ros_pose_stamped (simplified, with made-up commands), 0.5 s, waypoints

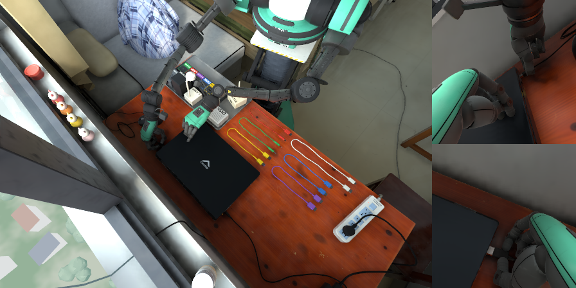R 715 -254 3, 1 37 -93, 96 -28 -10, 5, tips 16 32 107, 19 58 108, 6 46 62, -10 43 56, -22 42 51. L 612 -169 37, 42 -12 -90, -87 24 -44, 0, tips 13 -63 117, 23 -42 119, 2 -48 122, -13 -51 122, -28 -88 110. Base. Camera 917 176 878, -34 -23 -91, -49 87 -3
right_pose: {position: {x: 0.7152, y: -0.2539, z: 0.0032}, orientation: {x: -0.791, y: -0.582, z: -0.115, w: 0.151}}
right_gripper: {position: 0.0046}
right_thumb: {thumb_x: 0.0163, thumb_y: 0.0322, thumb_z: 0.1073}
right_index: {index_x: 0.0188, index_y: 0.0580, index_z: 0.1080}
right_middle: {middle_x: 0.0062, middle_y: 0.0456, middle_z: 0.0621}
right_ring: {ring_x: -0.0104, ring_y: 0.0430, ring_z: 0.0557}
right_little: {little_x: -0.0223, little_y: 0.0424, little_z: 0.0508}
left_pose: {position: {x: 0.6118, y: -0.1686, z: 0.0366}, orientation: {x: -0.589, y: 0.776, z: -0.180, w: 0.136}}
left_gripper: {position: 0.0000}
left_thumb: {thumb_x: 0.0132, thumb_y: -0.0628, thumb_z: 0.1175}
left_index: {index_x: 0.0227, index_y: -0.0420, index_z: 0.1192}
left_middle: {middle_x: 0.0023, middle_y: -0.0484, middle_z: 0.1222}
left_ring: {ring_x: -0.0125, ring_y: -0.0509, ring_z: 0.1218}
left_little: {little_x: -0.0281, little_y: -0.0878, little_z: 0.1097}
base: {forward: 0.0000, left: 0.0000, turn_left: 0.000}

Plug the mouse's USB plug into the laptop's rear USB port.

right_pose: {position: {x: 0.7187, y: -0.2493, z: 0.0011}, orientation: {x: -0.791, y: -0.583, z: -0.117, w: 0.145}}
right_gripper: {position: 0.0000}
right_thumb: {thumb_x: 0.0199, thumb_y: 0.0483, thumb_z: 0.0991}
right_index: {index_x: 0.0218, index_y: 0.0425, index_z: 0.0977}
right_middle: {middle_x: 0.0063, middle_y: 0.0457, middle_z: 0.0620}
right_ring: {ring_x: -0.0106, ring_y: 0.0432, ring_z: 0.0555}
right_little: {little_x: -0.0219, little_y: 0.0424, little_z: 0.0508}
left_pose: {position: {x: 0.6124, y: -0.1665, z: 0.0241}, orientation: {x: -0.591, y: 0.776, z: -0.173, w: 0.132}}
left_gripper: {position: 0.0001}
left_thumb: {thumb_x: 0.0104, thumb_y: -0.0439, thumb_z: 0.1247}
left_index: {index_x: 0.0254, index_y: -0.0492, index_z: 0.1214}
left_middle: {middle_x: 0.0025, middle_y: -0.0520, middle_z: 0.1251}
left_ring: {ring_x: -0.0127, ring_y: -0.0521, ring_z: 0.1219}
left_little: {little_x: -0.0276, little_y: -0.0895, little_z: 0.1093}
base: {forward: 0.0001, left: 0.0002, turn_left: 0.001}
